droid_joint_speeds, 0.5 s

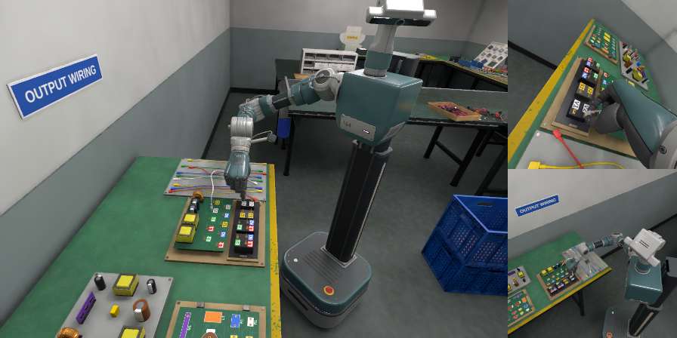R joints 40 52 -45 115 65 -61 7, 501 -104 866, -1 12 -99, 74 67 7, 0, tips 13 38 124, 16 58 125, 7 46 63, -10 43 56, -22 42 51. Torso joints 653. Base. Camera 942 457 1425, -55 -64 -54, -78 62 5

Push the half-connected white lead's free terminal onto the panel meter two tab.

[0.00, 0.00, 0.00, 0.01, 0.00, 0.00, 0.01, 1.00, 0.000, 0.000, 0.000, 0.000, 0.000, 0.000, 0.000, 0.000, 0.000, 0.000, 0.000, 0.000, 0.000, 0.000, 0.000, 0.000, 0.000, 0.000, 0.000]
